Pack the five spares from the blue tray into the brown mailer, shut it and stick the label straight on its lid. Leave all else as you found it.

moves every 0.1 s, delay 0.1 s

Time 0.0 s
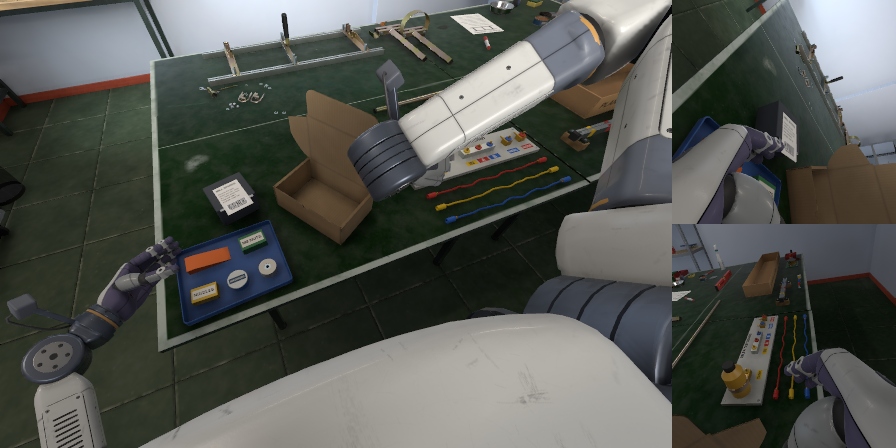C555 R534586349487570570599502516096t515488623i521606624m504606625r487607622l472604602e585520329 L415623314580494560553460425096t515512623i521394624m504394625r487393622l472396602e433633197

hold
B500495500
B500483500
B500468500
B499454500
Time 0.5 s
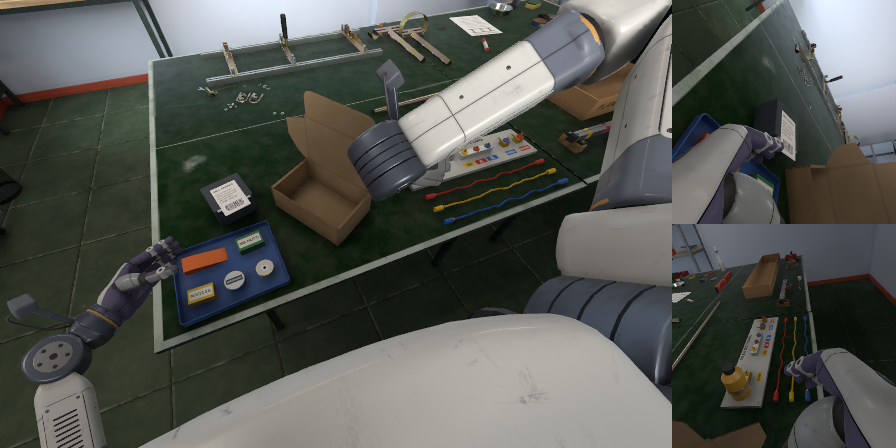C555 R535586349487570570599502516096t515488623i521606624m504606625r487607622l472604602e585520329 L416624314580494560553460425096t515512623i521394624m504394625r487393622l472396602e433633197

B499445500
B500444500
B499448500
B499457500
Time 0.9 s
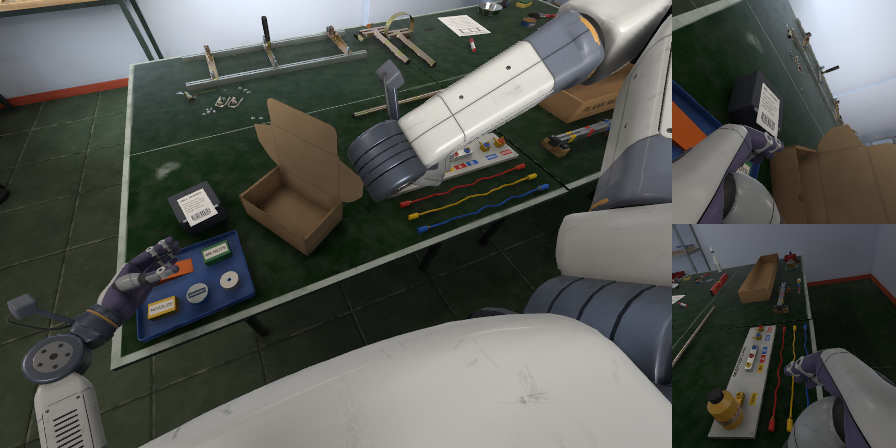C555 R534586349487570570599503516096t515488623i521606624m504606625r487607622l472604602e581520328 L415623314580494560553460425096t515512623i521394624m504394625r487393622l472396602e429633195

B500471500
B500488500
hold
hold
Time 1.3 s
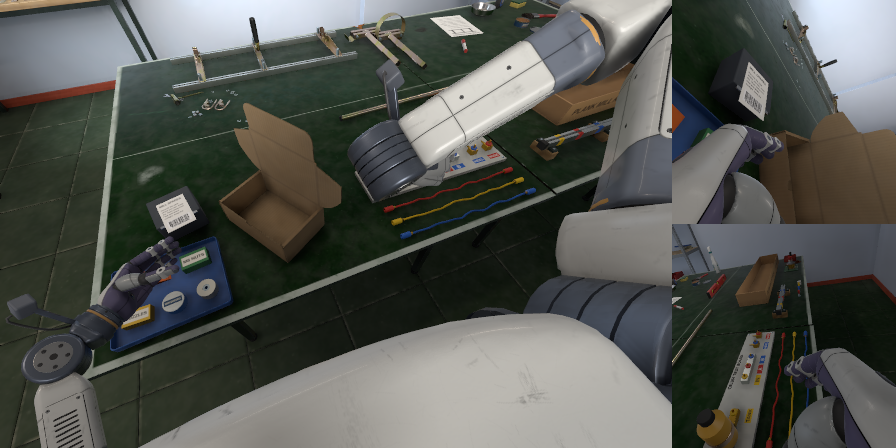C555 R534586349486570570599503516096t515488623i521606624m504606625r487607622l472604602e584520329 L415623314580494560553460425096t515512623i521394624m504394625r487393622l472396602e431633196

hold
hold
hold
hold
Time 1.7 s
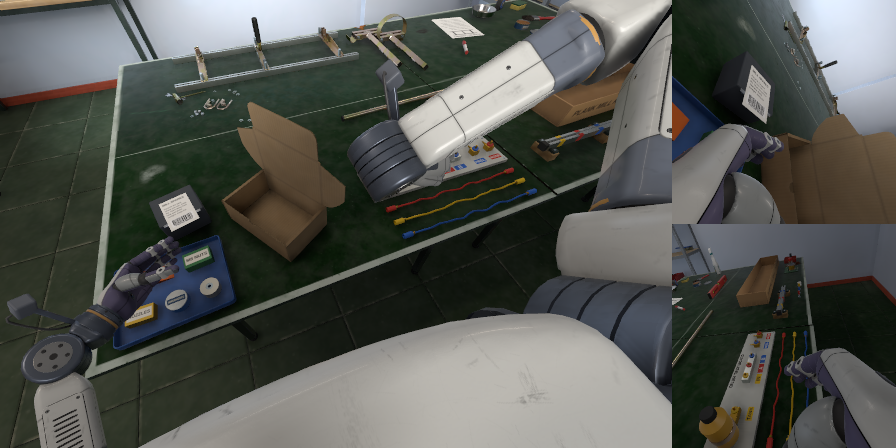C555 R534586349487570570599502516096t515488623i521606624m504606625r487607622l472604602e585520329 L415623314580494560553460425096t515512623i521394624m504394625r487393622l472396602e432633197

hold
hold
hold
hold
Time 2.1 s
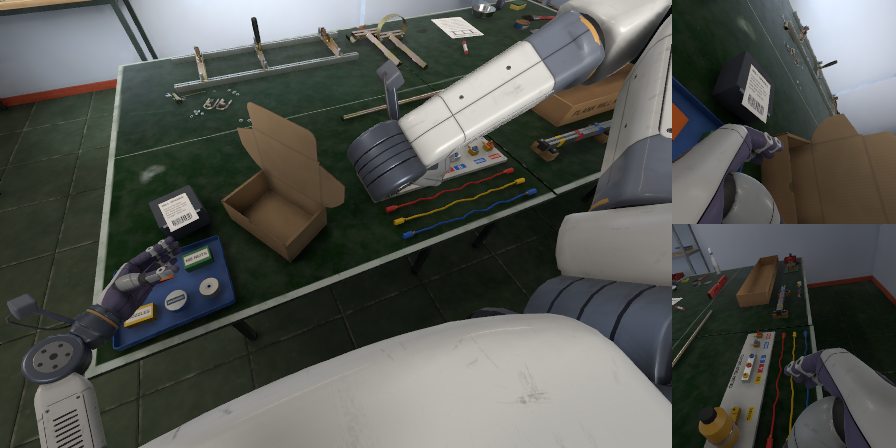C555 R534586349487570570599502516096t515488623i521606624m504606625r487607622l472604602e585520329 L416623314580494560553460425096t515512623i521394624m504394625r487393622l472396602e433633197

hold
R499500500500500501500
R496502499500501503500
R492504498500502507500
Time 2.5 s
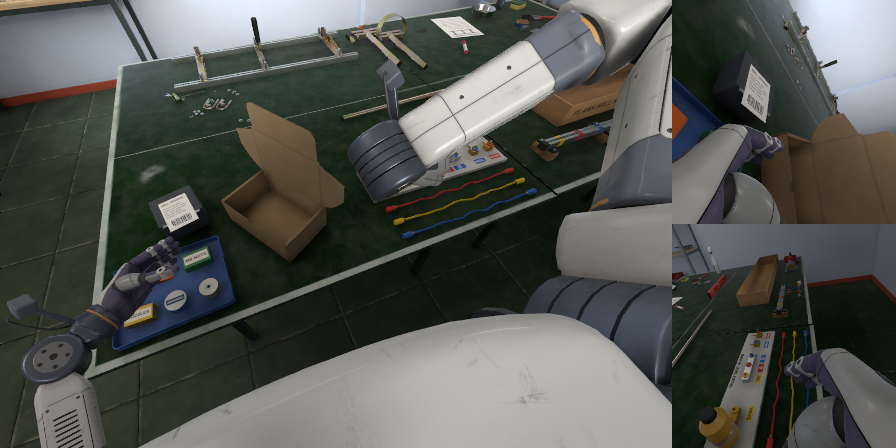C555 R534586349486570570599503516096t515488623i521606624m504606625r487607622l472604602e585520329 L415623314580494560553460425096t515512623i521394624m504394625r487393622l472396602e433633197

R487506498499503511500e499512505
R482508497499505516500e500516506
R479510496498508520500e500521507
R476510494498510523500e501523508
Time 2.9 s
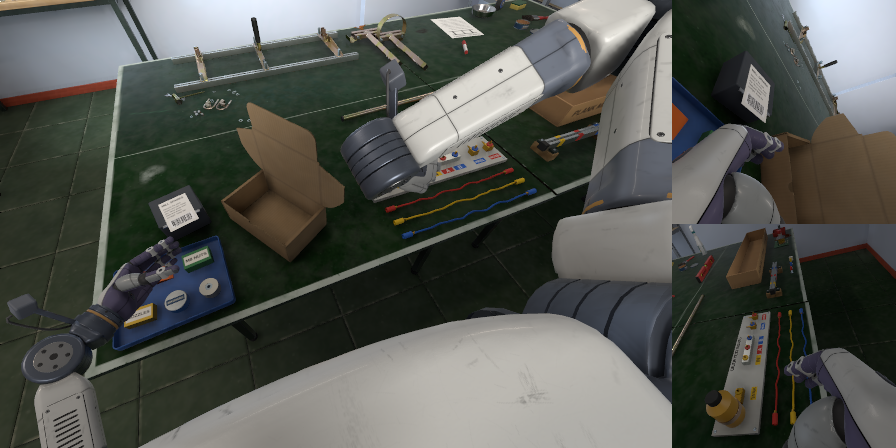C555 R528589348478568570597521510096t515488623i521606624m504606625r487607622l472604602e584524331 L415623314580494560553460425096t515512623i521394624m504394625r487393622l472396602e433633197

R474510493497512526500e500525507
R473510492495514528500e502529506
R473509492493517530500e505533505
R473507492492521532500e506534504
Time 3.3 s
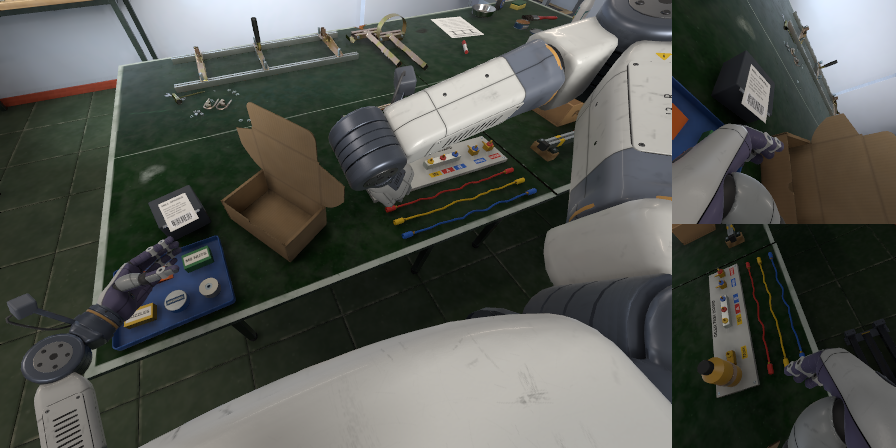C555 R517592345468562572584554491096t515488623i521606624m504606625r487607622l472604602e584534334 L415623314580494560553460425096t515512623i521394624m504394625r487393622l472396602e433633197

R474506492490524533500e504535501
R476504493488526532500e507536500
R478502494487528532500e509536497
R481499496485530531500e510535495
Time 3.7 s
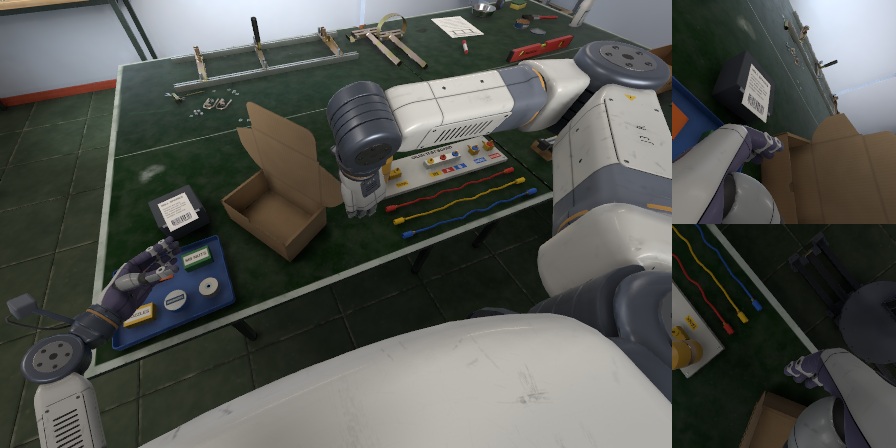C555 R506595342467558575537581454096t515488623i521606624m504606625r487607622l472604602e587552335 L415623314580494560553460425096t515512623i521394624m504394625r487393622l472396602e433633197

R485499497484531529500e510536493
R488497499483531527500e511533491
R491496501483531525500e513531489
R495495502482530523500e512528488
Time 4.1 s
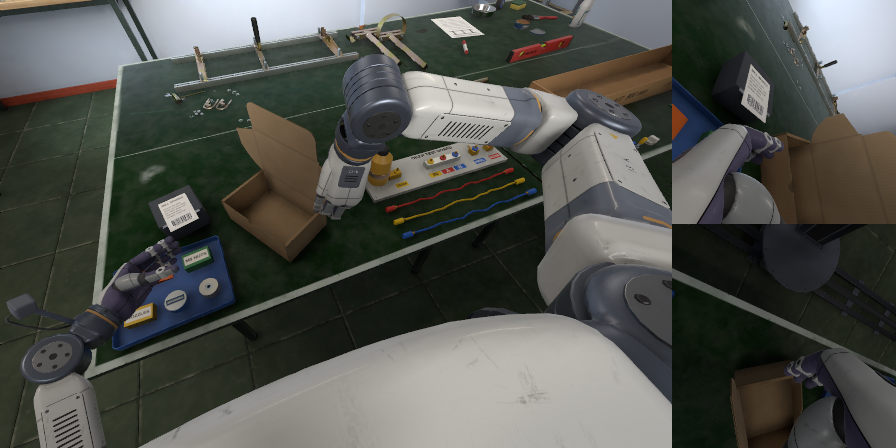C555 R501594341475564573487573433096t515488623i521606624m504606625r487607622l472604602e589562333 L415623314580494560553460425096t515512623i521394624m504394625r487393622l472396602e433633197

R497493504483528521500e511524488
R499494505484525518500e511522488
R501494506485523516500e509518488
R502494505486520514500e510516488
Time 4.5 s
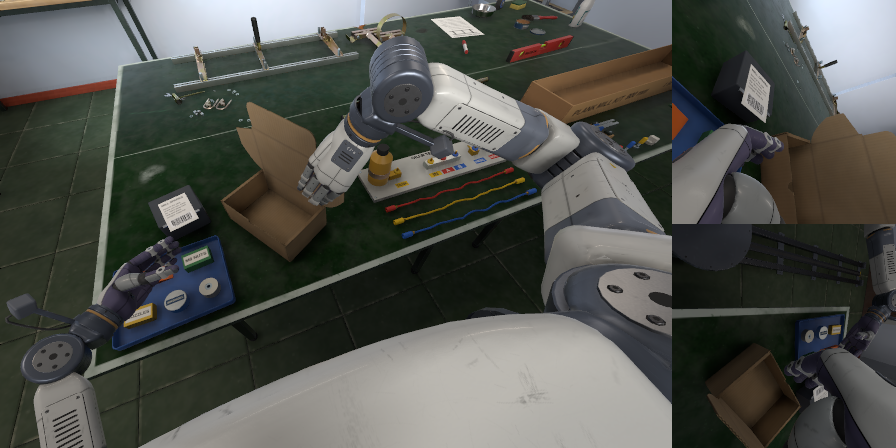C555 R501592342483575564444546431096t515488623i521606624m504606625r487607622l472604602e594572328 L415623314580494560553460425096t515512623i521394624m504394625r487393622l472396602e433633197

R502495505489517511500e506512491
R502496504491513508500e505509493
R502497503494509506500e505507494
R501498502496505504500
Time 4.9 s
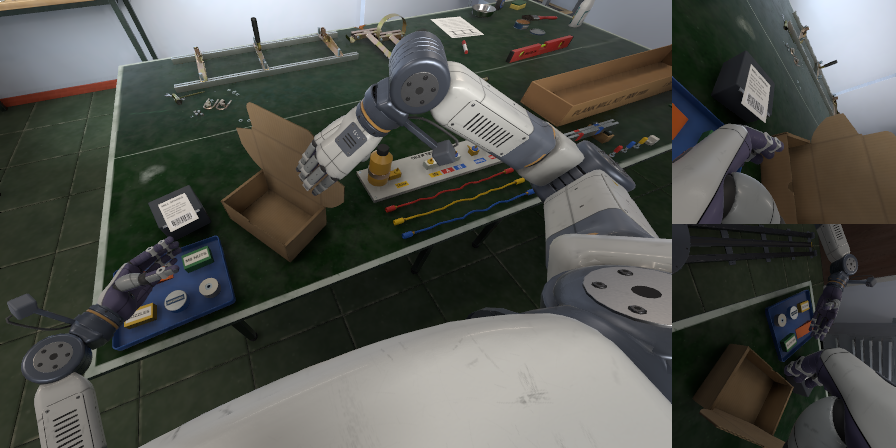C555 R501590344485582555424526441096t515488623i521606624m504606625r487607622l472604602e597578324 L415623314580494560553460425096t515512623i521394624m504394625r487393622l472396602e433633197

hold
R500500500500501500500
hold
hold
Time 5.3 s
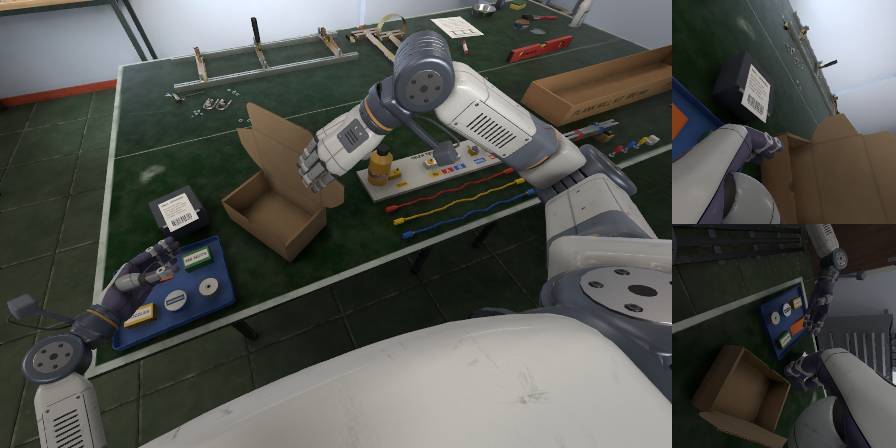C555 R502590344485583554421523443096t515488623i521606624m504606625r487607622l472604602e597579323 L415623314580494560553460425096t515512623i521394624m504394625r487393622l472396602e433633197

R494494500496505504500t500504501i500496501m500495500r500495500l500497502 L502501507502505506500t500496501i500504501m500505500r500505500l500503502
R488488501492510508500t500512501i500488501m500488500r500488500l500491505 L505502514505510511500t500489501i500512501m500512500r500512500l500509505
R485484501489513510500t500511501i500487501m500488500r500488500 L506503518506513514500i500513501m500512500r500512500
R486483501489514510500t500513500i500488500m500488500r500488500l501491504 L507504518506514514500t500487500i500512500m500512500r500512500l501509504
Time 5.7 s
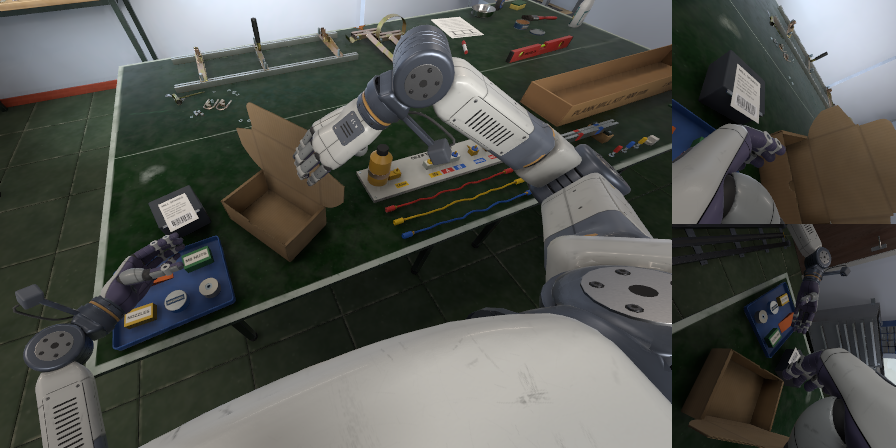C555 R499587344484585549415514449088t515495624i521597626m504598625r488599622l472599605e596579324 L417624317585500552549468419087t515505624i521403626m504402625r487401622l472401605e429633200

R488482500489514511500t500511500i500489500m500488500r500488500l501490503 L507503518506514515500t500488500i500511500m500512500r500512500l501510503
R491482500489513511500t500512500i500489500m500488500r500488500l501491502 L508502518506513515500t500487500i500511500m500512500r500512500l501509502
R494482501488513511500t500513500i500489500m500488500r500488500l500486501 L508502518506513514500t500486500i500511500m500512500r500512500l500514501
R497482501488513511500t500512500i500489500m500488500r500488500l500487500 L508502518506513514500t500488500i500511500m500512500r500512500l500513500
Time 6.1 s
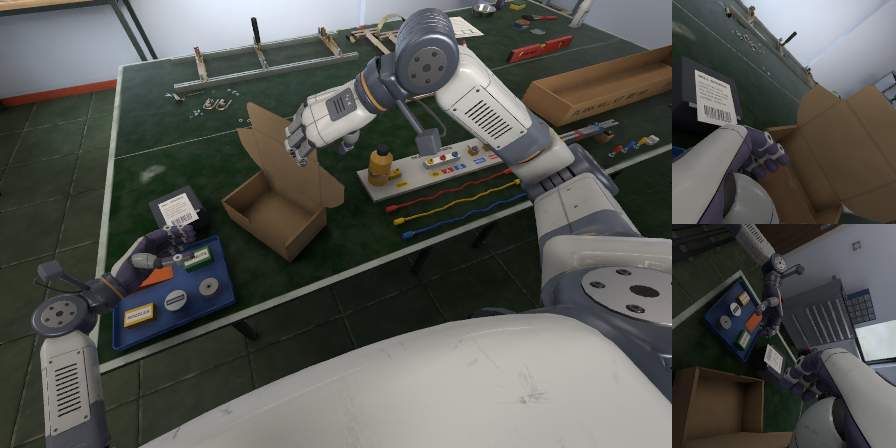C555 R494579343479590537406491468056t515511624i521581626m504582625r488582622l473585609e593580325 L421626325593516534536486408055t515488624i521419626m504418625r488418622l473415609e420631213

R500482502488512512500t500510500i500488500m500488500r500488500l500488500 L508502518506513514500t500490500i500512500m500512500r500512500l500512500
R504482502489512512500t500509500i500489500m500489500r500489500l500494500 L508502517506513515500t500491500i500511500m500511500r500511500l500506500
R510483503490512512500t500508500i500494500m500495500r500495500l500495500 L508502517506513515500t500492500i500506500m500505500r500505500l500505500
R515484503490513513500t500503500i500497500m500496500r500497500l500496500 L509503517506513515500t500497500i500503500m500504500r500503500l500504500
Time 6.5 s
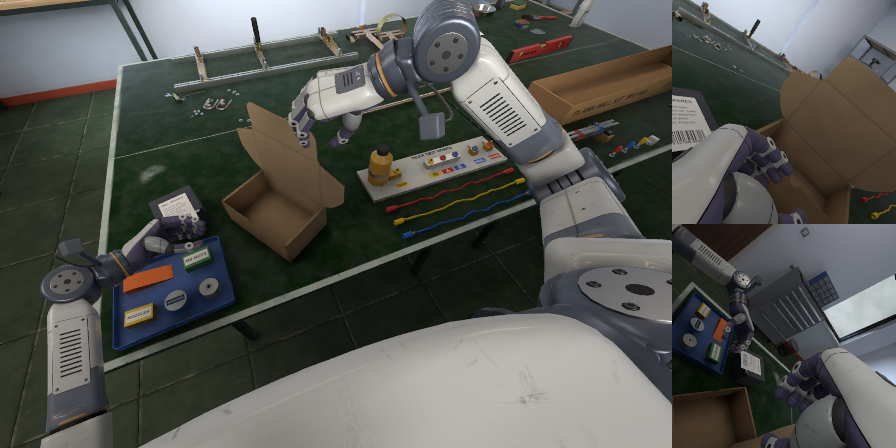C555 R494572344471591528405474485033t515522624i521569626m504570625r488570622l473573609e596581323 L423627330593531520521499402032t515478624i521431626m504430625r488430622l473427609e415629221

R523487505491513513500t500503500 L509503517505513514500i500501500m500501500
R529491507492513513500t500505499i500496499m500497499 L509502517505513514500t500496499i500504499m500503499
R532499509493512511500t500501500i500499500m500499500 L508502515505511513500t500500499i500501500m500501500r500501500
R532506511494511509500e542484459 L507502513505510511500t500499500
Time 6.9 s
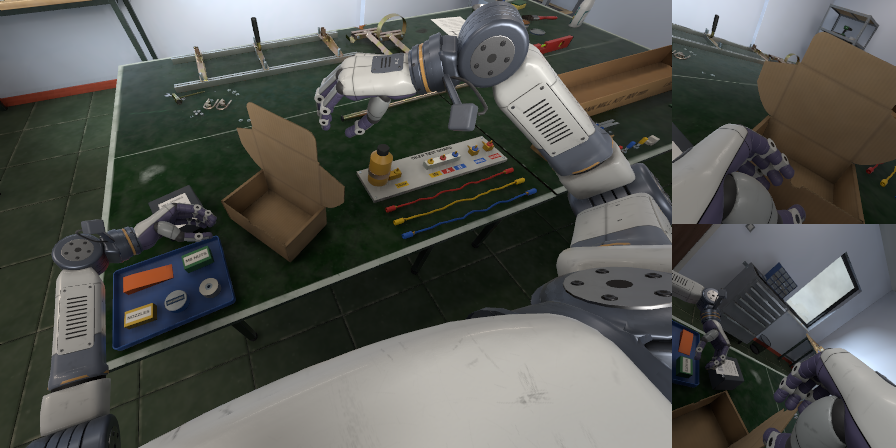C555 R503568346459588523410456507025t515527624i521566625m504567625r488568622l473570609e608579314 L427629337588548506502508400025t515474624i521434625m504433625r488432622l473430609e410625232

R531511513495510508500t500499500e532493461 L507502512505509510500
R528519517493510508500e514519467 L507502513505510511500i500499500
R527529520491510509500e501537470 L508503514504510512500
R527539523488511508500e498539470 L508503516505511513500
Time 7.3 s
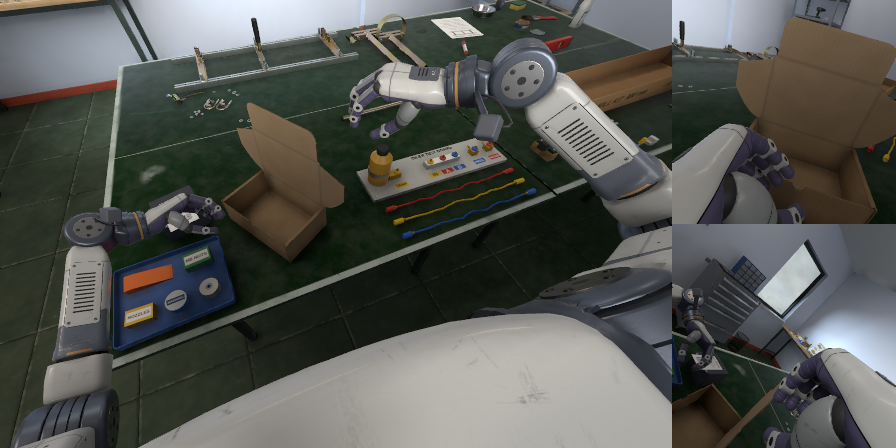C555 R515573352451585521418447523026t515526624i521567626m504567625r488568622l473570609e620579300 L429631342579561498487514402026t515474624i521433626m504433625r488432622l473430609e408621241

R526545523487511508500e496534472 L509503516505512513500
R522549520486512508500 L510503516506513514500
R520552518485512508500 L510504516506514514500
R519554514484512507500 L510505516506514515500
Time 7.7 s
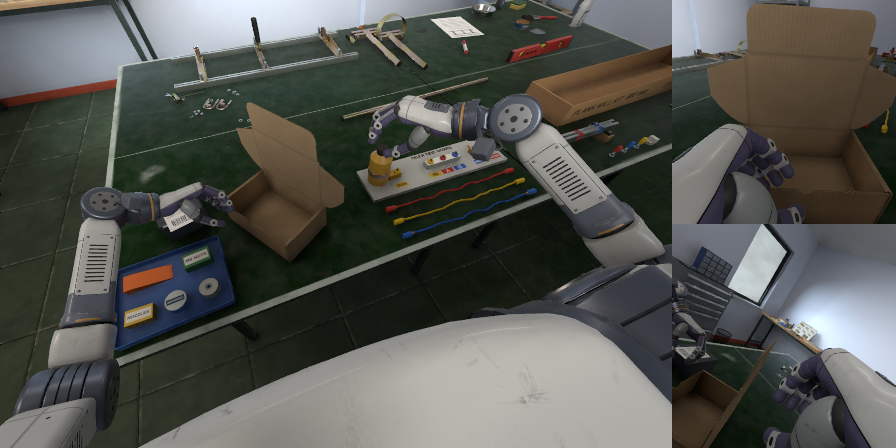C555 R526594361443581513432445549026t515526624i521567626m504567625r488568622l473570609e618597285 L433633348564577490464517408026t515474624i521433625m504433625r488432622l473430609e407614254

R518555512485511506500 L510506516506513515500
R516551508486510505500 L510506516506513514500
R512542505489509505500 L509506515506512513500
R507526503493506503500 L506504511504509510500
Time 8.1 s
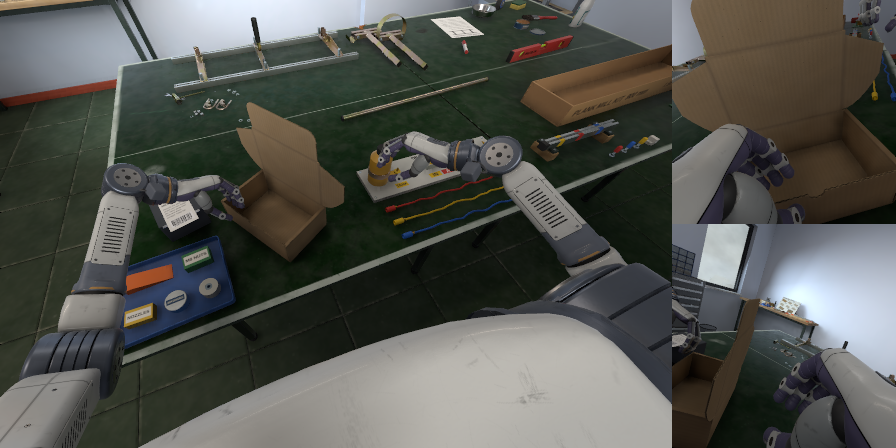C555 R531612364439579506443451566026t515526624i521567626m504567625r488568622l473570609e615603278 L436635354547587486447516417026t515474624i521433625m504433625r488432622l473430609e408609261

R503512501
hold
hold
hold
